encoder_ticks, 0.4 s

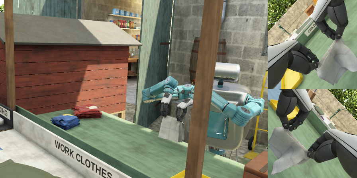R joints 87 49 -48 126 63 -97 55, 507 -189 221, 6 4 -100, 98 16 6, 0, tips 15 45 123, 18 58 126, 3 52 123. L joints 98 4 -65 99 50 -97 63, 518 -79 220, 5 -5 -100, -94 34 -7, 0, tips 16 -44 122, 25 -54 126, 5 -51 124. Torso joints 208. Base. Camera 1959 608 718, -79 -58 -20, -60 80 6
3038,2608,1497,3483,2769,942,2671,0,15,45,123,18,58,126,3,52,123,3161,2094,1304,3170,2620,946,2760,0,16,-44,122,25,-54,126,5,-51,124,208,0,0,2048

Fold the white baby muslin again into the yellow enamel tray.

2984,2583,1542,3478,2738,917,2647,0,18,66,112,19,38,117,4,48,121,3095,2068,1358,3161,2559,907,2710,0,18,-65,112,19,-35,117,5,-45,121,217,0,0,2048
